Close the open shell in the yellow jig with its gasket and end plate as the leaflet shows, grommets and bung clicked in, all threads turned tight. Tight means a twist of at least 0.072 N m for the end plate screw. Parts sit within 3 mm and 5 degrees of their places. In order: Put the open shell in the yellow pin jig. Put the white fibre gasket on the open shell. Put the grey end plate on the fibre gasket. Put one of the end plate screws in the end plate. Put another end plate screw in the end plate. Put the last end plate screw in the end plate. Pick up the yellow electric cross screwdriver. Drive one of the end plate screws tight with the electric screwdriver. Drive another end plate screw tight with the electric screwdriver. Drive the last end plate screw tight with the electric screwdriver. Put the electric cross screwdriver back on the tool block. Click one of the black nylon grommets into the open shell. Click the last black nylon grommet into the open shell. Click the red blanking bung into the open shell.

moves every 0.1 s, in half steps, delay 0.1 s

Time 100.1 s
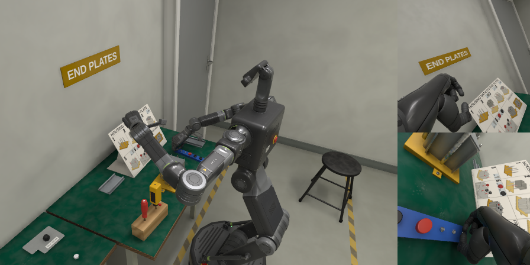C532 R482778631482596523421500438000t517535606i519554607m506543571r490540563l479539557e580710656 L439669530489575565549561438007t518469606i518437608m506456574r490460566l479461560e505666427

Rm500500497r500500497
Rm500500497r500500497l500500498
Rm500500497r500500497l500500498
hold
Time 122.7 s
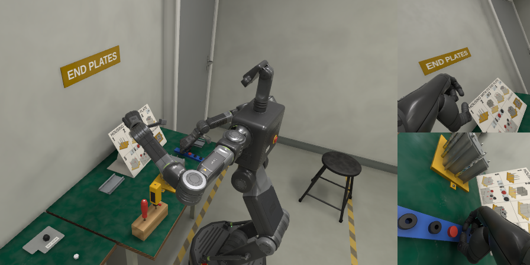C532 R495777624482596523421500438000t518536606i519555608m507544566r491540558l479541553e590710659 L439669530489575565549561438007t518469606i518437608m506456574r490460566l479461560e505666427

R500472500t500503498m500500497l500501498
R497464496t500502499i500497499m500501499r499502500l500500499
R491458487t500501499i500498499m500500501r499501501l500499501
R480448472t500502499m500500503r500501502l500499502
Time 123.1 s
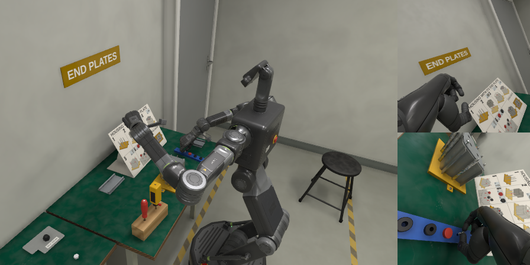C532 R494771623482596523421500438000t517536606i519555608m507545564r490542557l478541552e590708660 L439669530489575565549561438007t518469606i518437608m506456574r490460566l479461560e505666427

R472436457503500499500r500500502l501499503
R466430450503502499500
R466428446503504499500
R465430443
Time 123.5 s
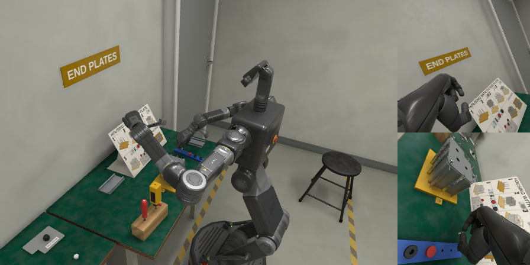C532 R488758613483595524421501439000t517536606i519555608m507544567r490542560l479540554e581707658 L439669530489575565549561438007t518469606i518437608m506456574r490460566l479461560e505666427

R464432440502506501500i500497499m500500501r500500501e433486478
R464436438500508500500
R463448431500512500500
R460464423497516501500
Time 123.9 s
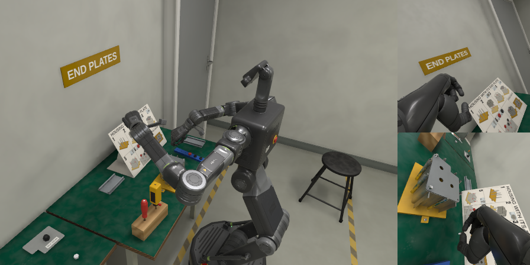C532 R481747602484595526418502443000t517536606i519555608m507544567r490542560l479540555e570705654 L439669530489575565549561438007t518469606i518437608m506456574r490460566l479461560e505666427

R463486420496520500500
R467506422494522499500
R477518433494520499500
R487520454496516500500
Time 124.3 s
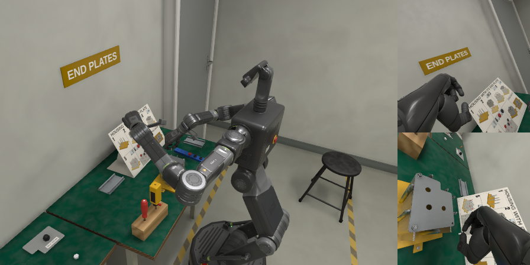C532 R474745586488596524411501455000t517536606i519555608m507544567r490542560l479540555e557708643 L439669530489575565549561438007t518469606i518437608m506456574r490460566l479461560e505666427

R494514475497510501500
hold
hold
R504498502500500500500
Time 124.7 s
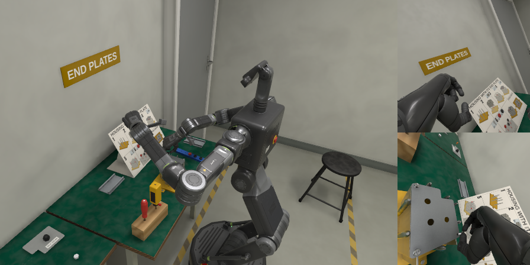C532 R472748581490597523408500460000t517536606i519555608m507544567r490542560l479540555e554711636 L439669530489575565549561438007t518469606i518437608m506456574r490460566l479461560e505666427

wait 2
R502502501
R501508503
R501510503
R503508504
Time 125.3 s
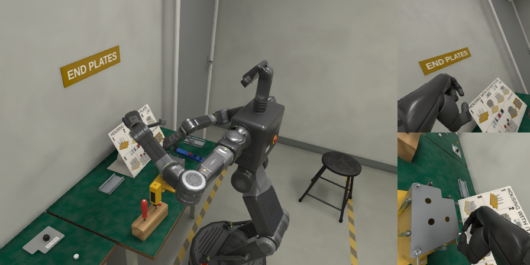C532 R473749581490597523408500460000t517536606i519555608m507544567r490542560l479540555e554711636 L439669530489575565549561438007t518469606i518437608m506456574r490460566l479461560e505666427

hold
hold
hold
R500498500
R500500500
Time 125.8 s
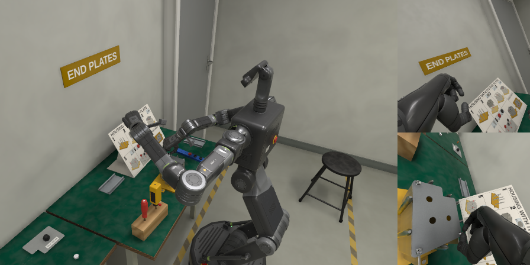C532 R473750581490597523408500460000t517536606i519555608m507544567r490542560l479540555e554712636 L439669530489575565549561438007t518469606i518437608m506456574r490460566l479461560e505666427

hold
hold
hold
R501500503
R501502503
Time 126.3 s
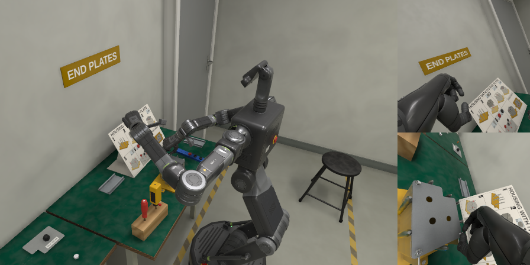C532 R472750581490597523408500460000t517536606i519555608m507544567r490542560l479540555e554712636 L439669530489575565549561438007t518469606i518437608m506456574r490460566l479461560e505666427

R504504502
R504504502
R504504502
hold
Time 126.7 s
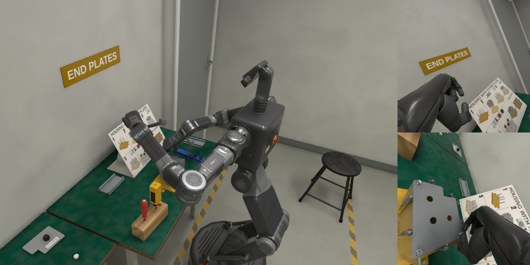C532 R473751581490597523408500460000t517536606i519555608m507544567r490542560l479540555e555712636 L439669530489575565549561438007t518469606i518437608m506456574r490460566l479461560e505666427

Rt500504499i501496498r500500499
Rm500500499r500500498l500501499
Ri501495497m500500498l500501498
R501500503t500505498m500500497r500501497
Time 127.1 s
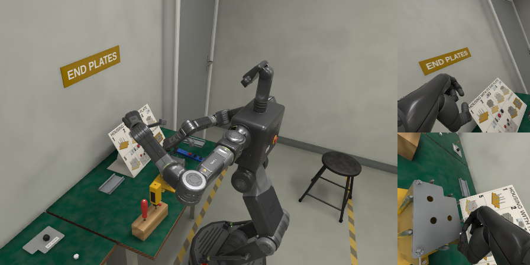C532 R473751581490597523408500460000t517536606i519555608m507544566r490542559l479541554e555712636 L439669530489575565549561438007t518469606i518437608m506456574r490460566l479461560e505666427

R501498503l500501498
R501496503m500501498
R502496501t500504498i501496497
R502498501t500503499i501497498m499500500
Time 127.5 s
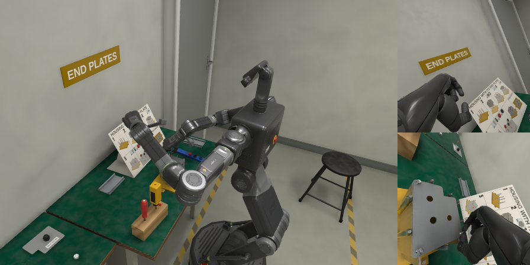C532 R473751581490597523408500460000t517536606i519555608m507545564r490543557l478542552e555712636 L439669530489575565549561438007t518469606i518437608m506456574r490460566l479461560e505666427

R504502502m500499502r500499502l500499502
R504504502m500499503
Rr500499502l501499502
hold
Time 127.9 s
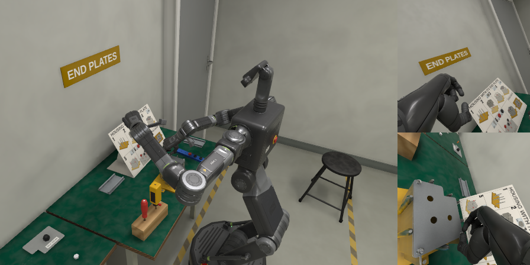C532 R473751581490597523408500460000t517535607i519555607m507544566r490542559l478541554e555712636 L439669530489575565549561438007t518469606i518437608m506456574r490460566l479461560e505666427

Rm500500501
Rt500504498
Rt500505498i500496498m500500499r500501499l500500499
R502498501t501505498m500501497r500501498l500501498
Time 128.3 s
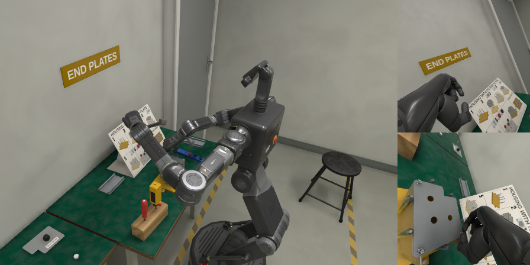C532 R473751581490597523408500460000t517535607i519555607m507544567r490541559l479540554e555712636 L439669530489575565549561438007t518469606i518437608m506456574r490460566l479461560e505666427

R501494503m500500497
R499494502m500501498r499501498l500501498
R498496504t501504498i501497498m500500499l500500499
R499502502t500503499i500498499m500500501r500500501l500499501
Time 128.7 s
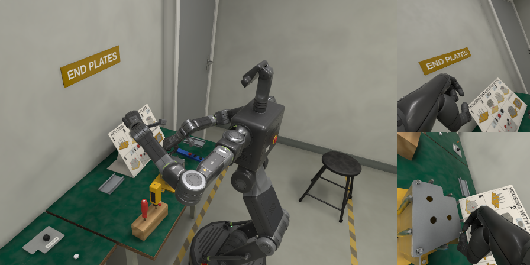C532 R473750581490597523408500460000t517536607i519555608m507545564r490543557l478542551e555712636 L439669530489575565549561438007t518469606i518437608m506456574r490460566l479461560e505666427

R499506502m500499503r500499502l501499502
Rr500499503l501499502
Rt500503499i500497499m500500502
Rt501504498
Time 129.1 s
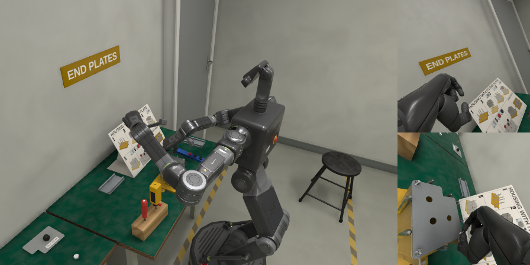C532 R472750581490597523408500460000t517536606i519555608m507544566r490542559l479540553e554712636 L439669530489575565549561438007t518469606i518437608m506456574r490460566l479461560e505666427

Ri501496498m500500499r500500499
Rt501505498r500501498l500501499
R503502504m500501498
R503498504i501495498m500501498r500501498l500501498
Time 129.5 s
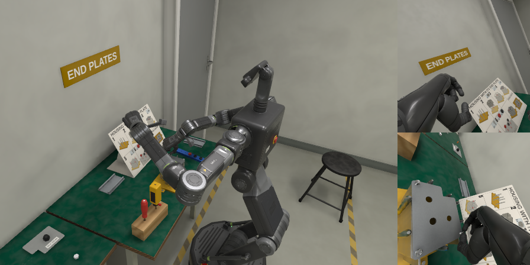C532 R472751581490597523408500460000t517536606i519555608m507544565r490542558l478541553e554712636 L439669530489575565549561438007t518469606i518437608m506456574r490460566l479461560e505666427

R502496501m500501498r500501498
R503498499
R504500497t500504498i500497498r500500499
R503504499t500503499m500499502r500499501l500500501e497496501
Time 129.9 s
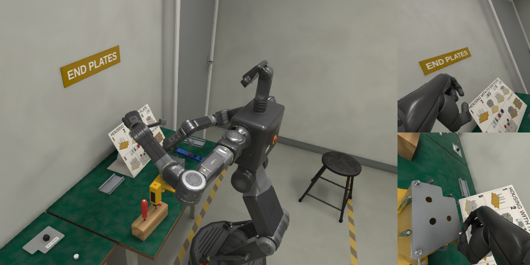C532 R472751581490597523408500460000t517536606i519554608m507545563r490543557l478541551e554712636 L439669530489575565549561438007t518469606i518437608m506456574r490460566l479461560e505666427

R502504501m500499503r500499502l501499502
Ri500498499m500499503r500499503
Rl501499502
Rt501504498i501497498l500500501
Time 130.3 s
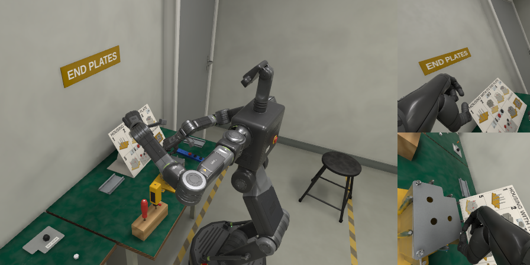C532 R473751581490597523408500460000t517535606i519555608m507544566r490542559l479540553e554711636 L439669530489575565549561438007t518469606i518437608m506456574r490460566l479461560e505666427

Ri501496498r500500499
Rt501505498m500501498l500501499
R502498501r500501497l500501498
R504494502m500500497
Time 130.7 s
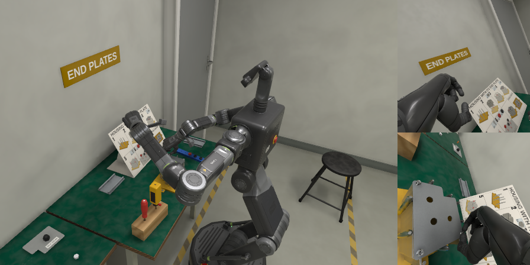C532 R472751581490597523408500460000t517536606i519555608m507545565r490542558l478541553e554711636 L439669530489575565549561438007t518469606i518437608m506456574r490460566l479461560e505666427

R503494504m500500498l500501498
R502498505t500504499m500500499l500500499
R503502504t500502499i500497498m500500502r500500501l501499501
R504506502m500500503r500499502l501499502
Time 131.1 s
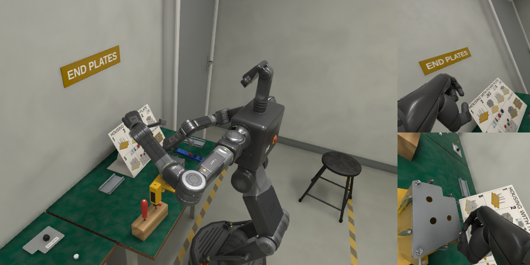C532 R473751581490597523408500460000t517536607i519555608m507545564r490543557l478541552e554711636 L439669530489575565549561438007t518469606i518437608m506456574r490460566l479461560e505666427

Rm500499503r500499503l501499502
Ri500498499l500500502
R501502503t500504498
Rt501505498
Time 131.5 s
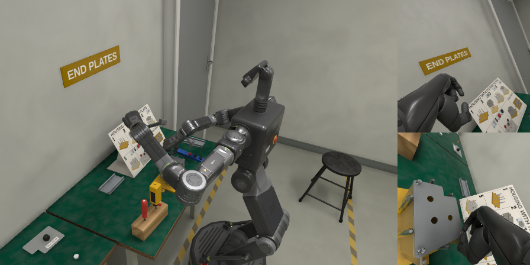C532 R473751581490597523408500460000t517535607i519554607m507544567r490542560l478541554e555712636 L439669530489575565549561438007t518469606i518437608m506456574r490460566l479461560e505666427

Ri501497499m500501499r500500499l500500499
R501500503t501506498i501496499m500501498r499501498l500500498
R501496503i501496498r499501497l500501498
R499494502m500500498l500501498
